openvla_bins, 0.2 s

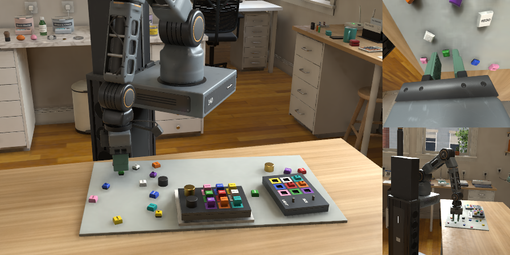R -188 95 1203, -1 92 38, 20 38 -90, 27. Base. Camera 1392, 1 -92 -38

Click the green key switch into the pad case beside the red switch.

128 135 131 128 128 128 74 128 128 128
